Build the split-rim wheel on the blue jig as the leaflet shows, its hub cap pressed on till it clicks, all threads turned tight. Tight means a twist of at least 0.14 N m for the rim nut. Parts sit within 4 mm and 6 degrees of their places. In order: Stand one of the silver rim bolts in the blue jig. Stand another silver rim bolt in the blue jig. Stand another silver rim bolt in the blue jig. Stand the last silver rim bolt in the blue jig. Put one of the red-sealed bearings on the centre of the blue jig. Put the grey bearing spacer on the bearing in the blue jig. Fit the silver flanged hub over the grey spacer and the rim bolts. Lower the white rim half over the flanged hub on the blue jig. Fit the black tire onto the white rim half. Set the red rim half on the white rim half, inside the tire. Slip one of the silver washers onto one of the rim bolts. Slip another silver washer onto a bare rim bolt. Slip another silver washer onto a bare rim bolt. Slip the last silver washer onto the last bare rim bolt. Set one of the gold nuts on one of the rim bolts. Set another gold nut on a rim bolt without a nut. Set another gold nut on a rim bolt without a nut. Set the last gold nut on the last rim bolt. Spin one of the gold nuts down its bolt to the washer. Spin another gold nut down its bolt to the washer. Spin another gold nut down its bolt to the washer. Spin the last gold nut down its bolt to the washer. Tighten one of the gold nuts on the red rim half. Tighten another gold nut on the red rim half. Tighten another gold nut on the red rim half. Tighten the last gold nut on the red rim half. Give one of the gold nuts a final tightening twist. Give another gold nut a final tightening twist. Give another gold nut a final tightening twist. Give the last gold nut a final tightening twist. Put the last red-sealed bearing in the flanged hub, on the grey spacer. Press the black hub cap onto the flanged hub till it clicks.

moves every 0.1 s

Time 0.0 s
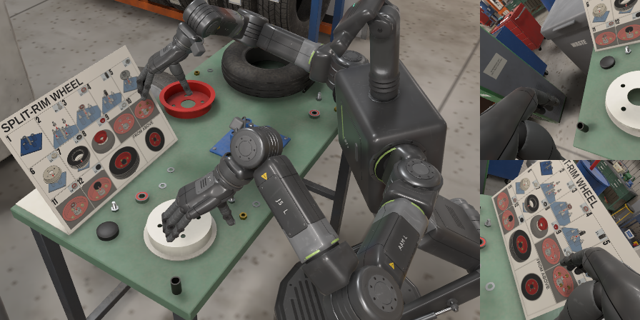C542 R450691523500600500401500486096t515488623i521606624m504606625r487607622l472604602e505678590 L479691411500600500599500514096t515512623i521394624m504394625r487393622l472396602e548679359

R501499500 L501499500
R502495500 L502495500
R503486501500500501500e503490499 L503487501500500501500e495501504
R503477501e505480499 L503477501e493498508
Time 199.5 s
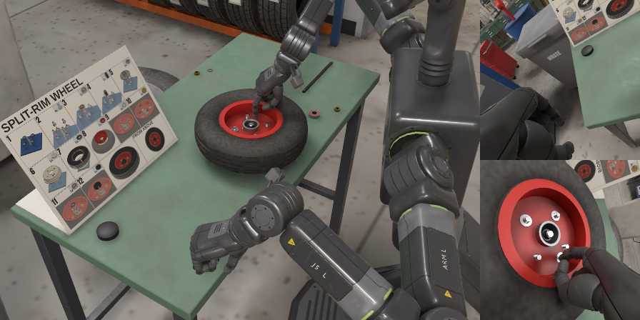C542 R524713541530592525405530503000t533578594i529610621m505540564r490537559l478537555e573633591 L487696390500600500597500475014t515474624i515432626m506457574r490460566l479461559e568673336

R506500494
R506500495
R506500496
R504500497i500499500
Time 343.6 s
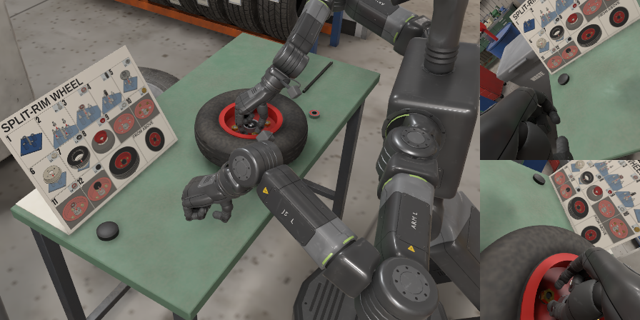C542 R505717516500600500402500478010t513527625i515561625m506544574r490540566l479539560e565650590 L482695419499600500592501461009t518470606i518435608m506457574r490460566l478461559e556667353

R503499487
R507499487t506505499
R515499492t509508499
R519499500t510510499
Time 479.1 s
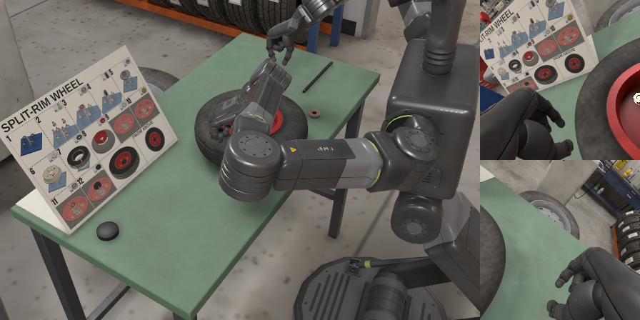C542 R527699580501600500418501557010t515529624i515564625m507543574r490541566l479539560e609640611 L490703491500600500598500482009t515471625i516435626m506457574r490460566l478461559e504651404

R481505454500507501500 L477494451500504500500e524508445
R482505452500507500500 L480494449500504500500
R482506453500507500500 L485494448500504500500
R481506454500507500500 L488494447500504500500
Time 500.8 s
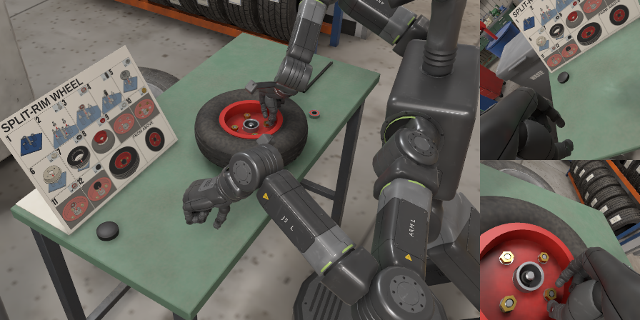C542 R518714528499600500468500595011t515529624i515565626m506543574r490540566l479539559e556635571 L483696418500600500592500462009t515471625i515435626m506457574r490460567l478461559e556672353

R500500501500514500500
R500501501500513500500
R501503501500509500500
R501506501500504500500
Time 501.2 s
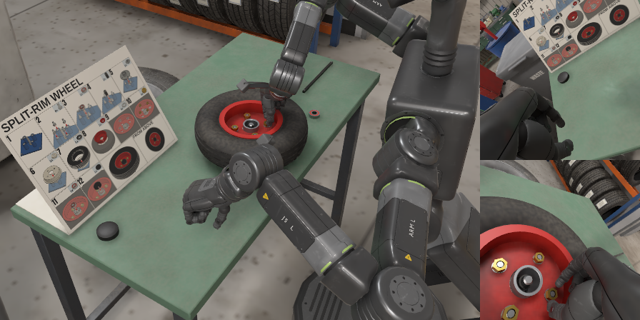C542 R518715528499600500484500599011t515529624i515565626m506543574r490540566l479539559e554637568 L483696418500600500592500462009t515471625i515435626m506457574r490460567l478461559e556672353

R501506501
R500506501
hold
R501501500
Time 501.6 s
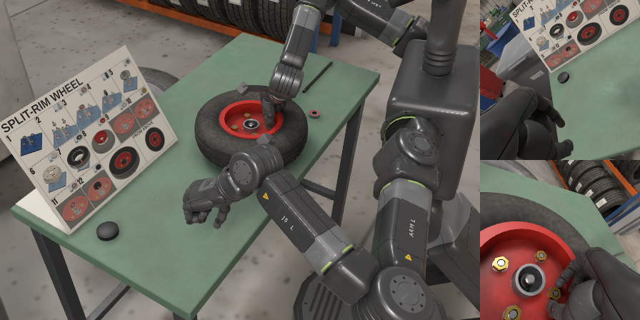C542 R517717529499600500484500599011t515529624i515565626m506543574r490540566l479539559e553638568 L483696418500600500592500462009t515471625i515435626m506457574r490460567l478461559e556672353

Rt500502500i500496500
Rt500504500i500494500
Ri500493500
Rt500504500i501493500
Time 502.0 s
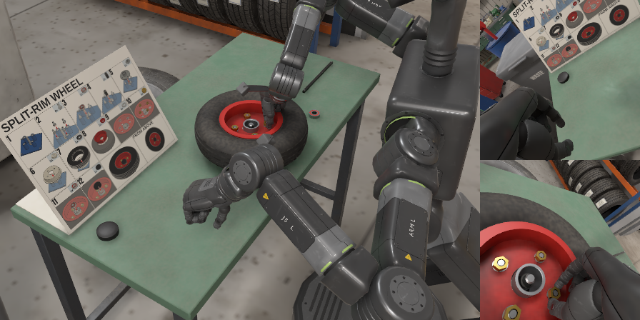C542 R517717529499600500484500599006t515531624i515561626m506543574r490540566l479539559e553638568 L483696418500600500592500462009t515471625i515435626m506457574r490460567l478461559e556672353

Rt500501500i500496499
Rt501515495i503482493m500500499r500500499l500500499
Rt503530487i506469484m500500497r500500497l501500497
Rt506539479i509461476
R501500500499501500500t505538480m500500497r500500497l501501497
Rt505539480i508461477m500500497r500500497
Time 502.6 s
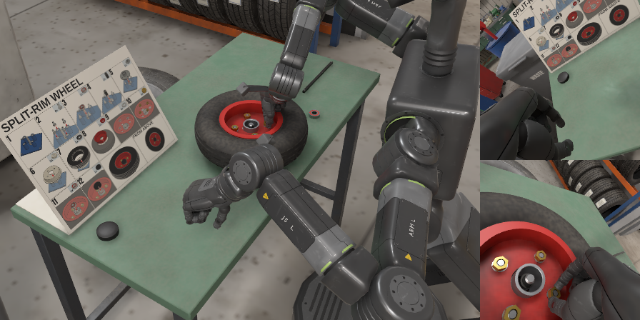C542 R517717529499600500484500599002t515534624i516559626m506544571r490540563l479540556e553638568 L483696418500600500592500462009t515471625i515435626m506457574r490460567l478461559e556672353

Rt505538480m500500497l500500498
Ri509461476m500500497r500500497l500500498
hold
Rm500500497r500501497l500501498
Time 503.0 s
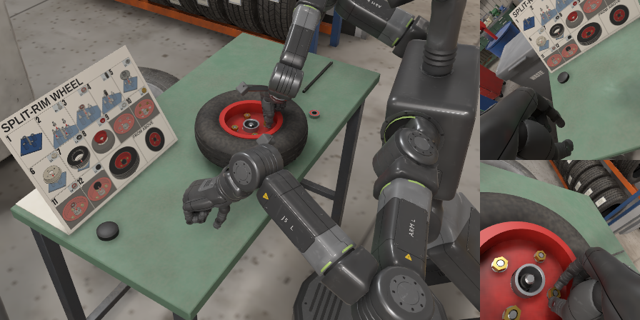C542 R517717529499600500485500599002t515534624i516559626m506544567r490540559l479540553e553638568 L483696418500600500592500462009t515471625i515435626m506457574r490460567l478461559e556672353

R501500500500502500500
R501500500500507500500m500500497l500501498
R501500500499512500500r500501499
R501500500499514500500
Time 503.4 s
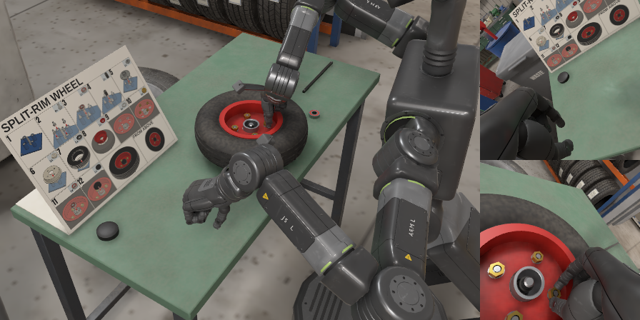C542 R517717529499600500497500600002t513534624i516559626m506544564r490541557l478541551e552639567 L482696418500600500592500462009t515471625i515435626m506457574r490460567l478461559e556672353

R502500500500514499500t507538480m500501498r499501499
R502500500500513499500
R502500500499513500500
R503500499499514500500t510538480i508461477r500501499
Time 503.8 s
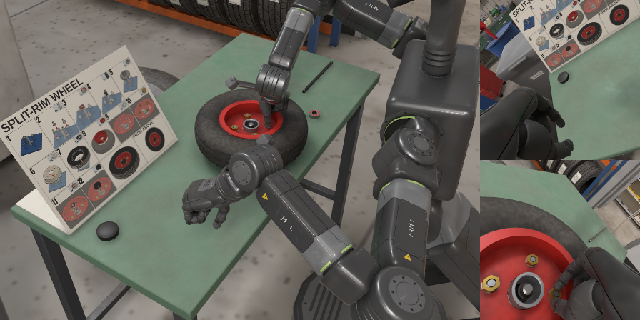C542 R517717529499600500513500599002t510534623i516559626m506545562r490542556l478541551e551641565 L482696418500600500592500462009t515471625i515435626m506457574r490460567l478461559e556672353

R503500499500512500500
R503500499500508499500t513538480
R503500499499505499500
R503500499499505500500
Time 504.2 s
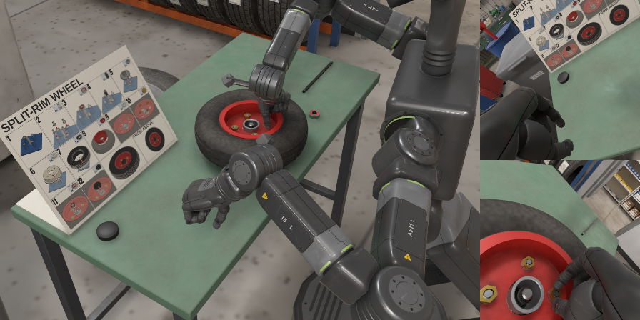C542 R517717529499600500527500596002t509535623i517559626m506545562r490543556l478541551e550642564 L482696418500600500592500462009t515471625i515435626m506457574r490460567l478461559e556672353

R503500499500505500500
R503500499500505500500t515538480
R503500499499505499500
R503500499499505499500
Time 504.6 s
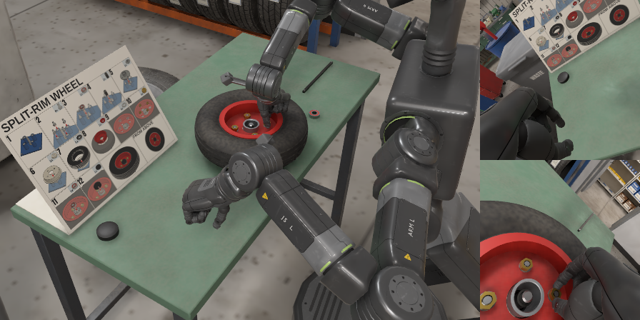C542 R517717529500600500533500594002t509535623i517558626m506545562r490543556l478541551e550642564 L482696418500600500592500462009t515471625i515435626m506457574r490460567l478461559e556672353

R503500499499504500500t517538479
R502499500500499500500
hold
hold
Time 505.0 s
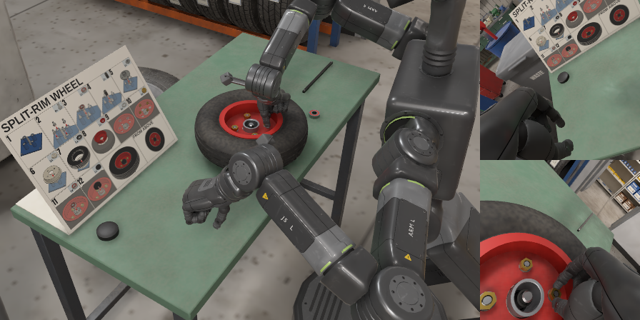C542 R517717529500600500533500594002t509535623i517559626m506545562r490543556l478541551e550642564 L482696418500600500592500462009t515471625i515435626m506457574r490460567l478461559e556672353

Rt518538479i507462477
hold
R502499500500502500500
R502500500500505500500t519539478i508462477
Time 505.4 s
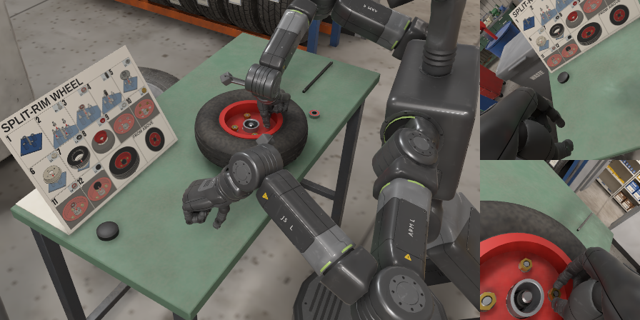C542 R517717529500600500534500594002t510535623i517559626m506545562r490543556l478541551e550642564 L482696418500600500592500462009t515471625i515435626m506457574r490460567l478461559e556672353

R503500500500507500500
hold
R503500500
hold
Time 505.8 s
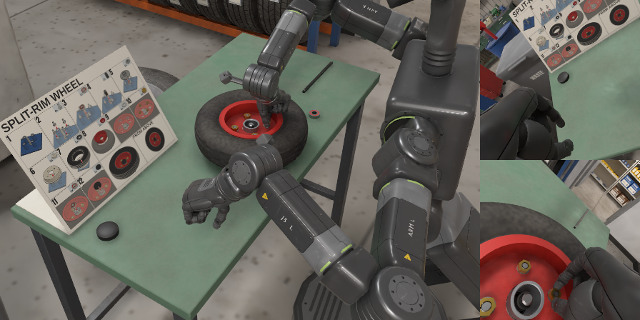C542 R517717529499600500539500592002t510534623i517559626m506545562r490543556l478541551e549643564 L482696418500600500592500462009t515471625i515435626m506457574r490460567l478461559e556672353

Rt520539477i508463478
hold
R503500500499497500500
R502500500499492500500t517538481i506465481
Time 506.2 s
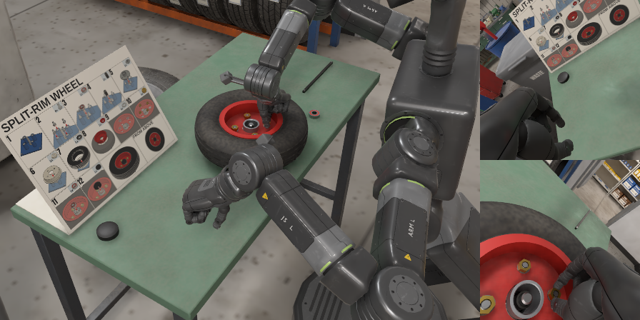C542 R517717529499600500537500593003t511534623i517558626m506545562r490543556l478541551e549643564 L482696418500600500592500462009t515471625i515435626m506457574r490460567l478461559e556672353

R502500500500492500500t509518494i502483493
R502500500500496500500t499500500i500501500
Rt499499500
Rt499499500i500501500
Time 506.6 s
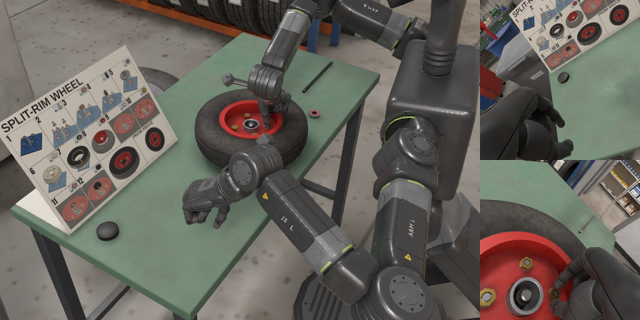C542 R517717529499600500530500595006t510532624i517561626m506545562r490543556l478541551e550642564 L482696418500600500592500462009t515471625i515435626m506457574r490460567l478461559e556672353

Rt500498500i500501500
Rt500497500i499503500
Rt502496500i498505500m500499505r500498504l500500503
Rt503498500i498505499m500498507r500499503l500499503
Rt503499500i498505499m500499507r500498506l501498506
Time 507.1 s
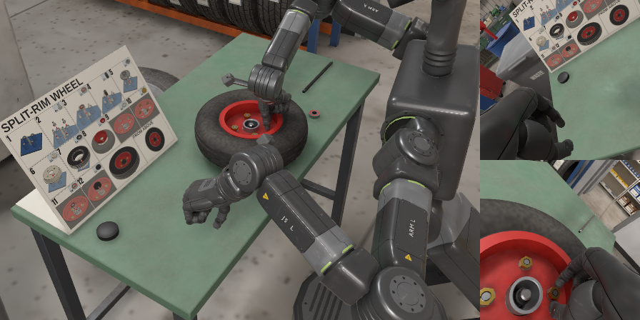C542 R518717528499600500530500595010t512528624i516564625m506544567r490541558l478541553e550642564 L483696418500600500592500462009t515471625i515435626m506457574r490460567l478461559e556672353

Rt502500501i498504500m500500503r500499504
Rt502501500m500500502l500500503
Ri499505500m500500505r500500504l500500503
Rt502507498i501496499m500500504r500500503l500500502
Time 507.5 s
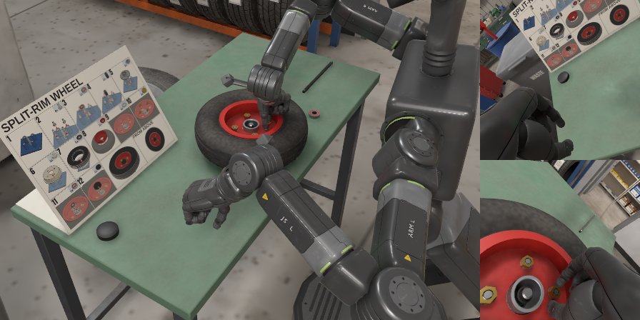C542 R517717528500600500530500595010t514529624i515565625m506543571r490540563l478540558e550642564 L482696418500600500592500462009t515471625i515435626m506457574r490460567l478461559e556672353

Rt501512497i501491498m500501499r500500499l500500498
Rt502517495i502485496m500500497l501500497
R501496501500499500500i502487496m500500497r500500497
R500486499500497500500t502512497i502490497m500500497r500500497l501501498
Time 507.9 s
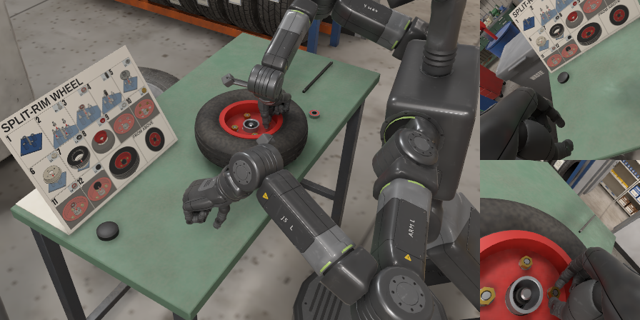C542 R518717528500600500530500595004t515533623i516561624m507543571r490540562l479539557e550642564 L483696418500600500592500462009t515471625i515435626m506457574r490460567l478461559e556672353

R498479498500493500500t501507499i501496499m500500497l501500498e505480493
R498483497499487501500t500491502i499507502m500500499r500500499l501500500e507475491
R499492497500483501500i498510503m500500506r500500505l500499505
R499497498500483500500
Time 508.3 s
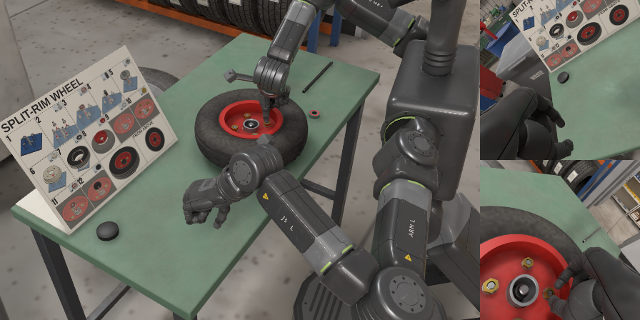C542 R517711527500600500513500599005t515532624i516563625m507543570r490540562l479539557e552634562 L483696418500600500592500462009t515471625i515435626m506457574r490460567l478461559e556672353

R499498500500489500500r500500504l500500503
hold
hold
R500499500500496500500
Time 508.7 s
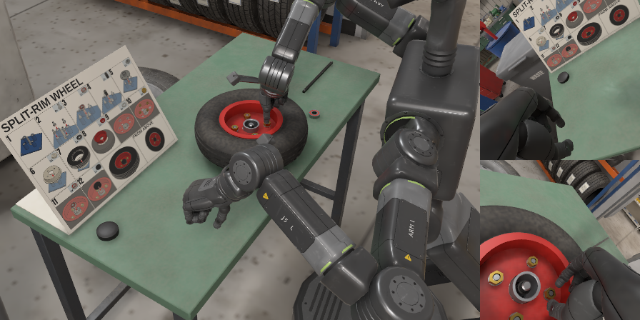C542 R516711527500600500503500600010t515529624i515565625m507543574r490540566l479539560e553634563 L483696418500600500592500462009t515471625i515435626m506457574r490460567l478461559e556672353

R500499499500492500500
R499498498500487500500
R499498497500483500500
R499498497500481500500
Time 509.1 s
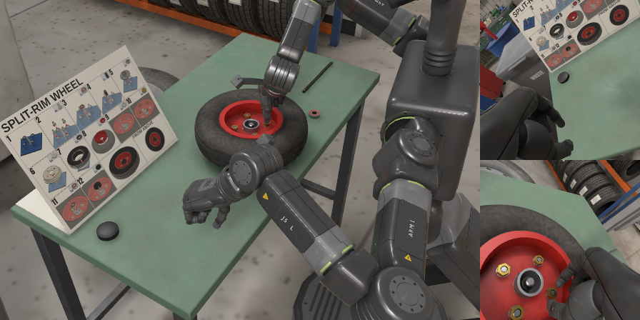C542 R516711526500600500489500599010t515529624i515565625m507543574r490540566l479539560e554633564 L483696418500600500592500462009t515471625i515435626m506457574r490460567l478461559e556672353

R499498497500481500500
R498498497500481500500
R498498497500480500500
R498498497499481501500
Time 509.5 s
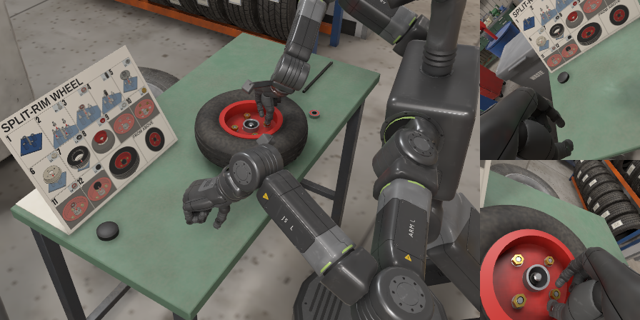C542 R515710524500600501459500591010t515529624i515565625m507543574r490540566l479539560e555632567 L483696418500600500592500462009t515471625i515435626m506457574r490460567l478461559e556672353

R498498497499481501500
R498498497500481500500
R498498497500480500500
R498498497500480500500
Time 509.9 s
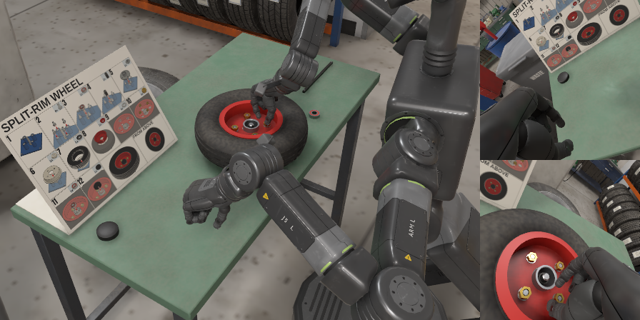C542 R514710522500600500435500576010t515529624i515565625m507543574r490540566l479539560e558631571 L483696418500600500592500462009t515471625i515435626m506457574r490460567l478461559e556672353

R498498497500481500500
R498498497500481500500e507498510
R498498497499481501500
R498498497499481501500
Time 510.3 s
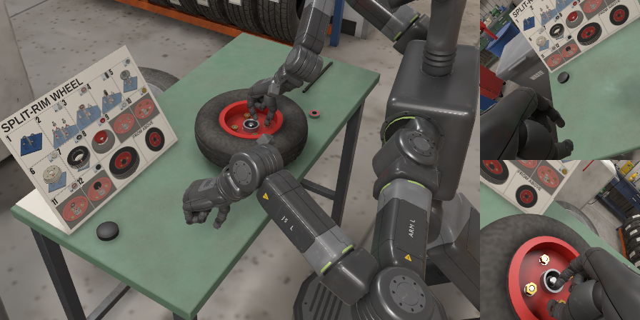C542 R512709521500600500416500555010t515529624i515565625m507543574r490540566l479539560e561631576 L483696418500600500592500462009t515471625i515435626m506457574r490460567l478461559e556672353

R498499497500481500500
R498499497500481500500
R498498497500481500500
R498498497500481500500
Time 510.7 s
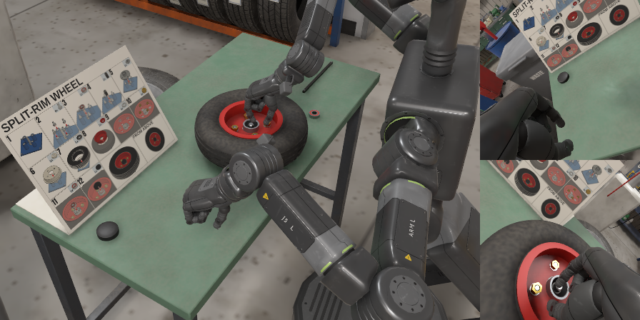C542 R511709519500600501404500529010t515529624i515565625m507543574r490540566l479539560e564632581 L483696418500600500592500462009t515471625i515435626m506457574r490460567l478461559e556672353

R498498497499481500500
R499499497499481500500e508502511
R498498497499480501500
R498498497500480501500
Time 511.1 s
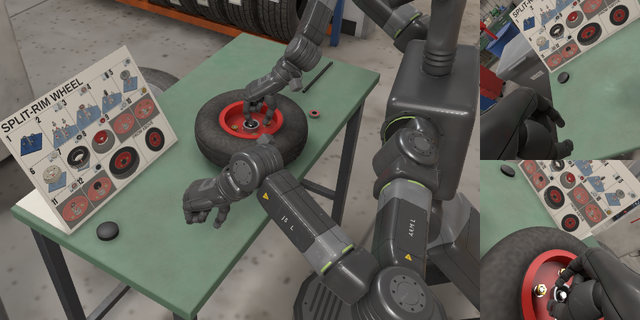C542 R510708517500600500400500501010t515529624i515565625m507543574r490540566l479539560e567634586 L483696418500600500592500462009t515471625i515435626m506457574r490460567l478461559e556672353

R498499498500481500500
R499500498500481500500
R499500498499481500500
R499500499499481500500
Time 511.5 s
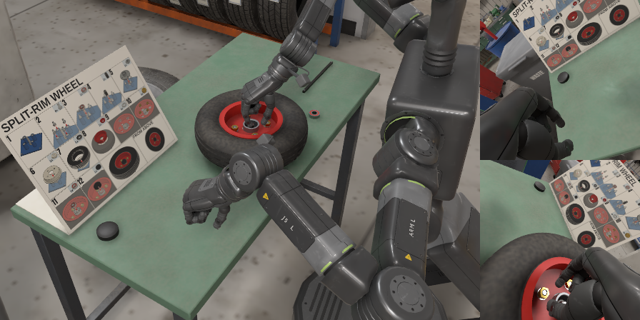C542 R509709516500600500404500473010t515529624i515565625m507543574r490540566l479539560e570636590 L483696418500600500592500462009t515471625i515435626m506457574r490460567l478461559e556672353

R498502499499482500500
R498510498500486501500
R498517497500491501500
R499513498500496500500
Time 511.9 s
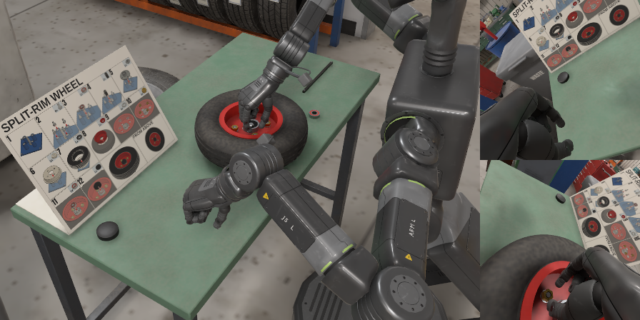C542 R508713515500600500411500454010t515529624i515565625m507543574r490540566l479539560e569641591 L483696418500600500592500462009t515471625i515435626m506457574r490460567l478461559e556672353

R500504500
hold
hold
hold
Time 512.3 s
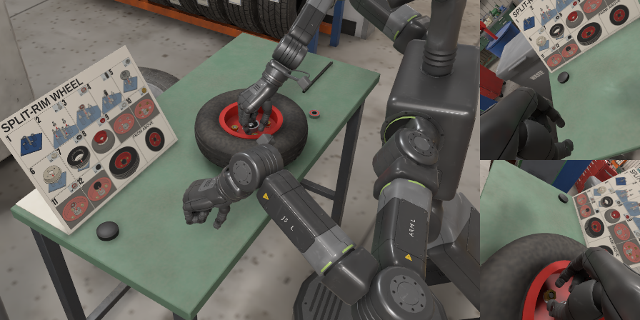C542 R508714515500600500412500453010t515529624i515565625m507543574r490540566l479539560e569641591 L483696418500600500592500462009t515471625i515435626m506457574r490460567l478461559e556672353

R501504501500501500500
R501508501500502500500
R501509500e496502497
R500506500
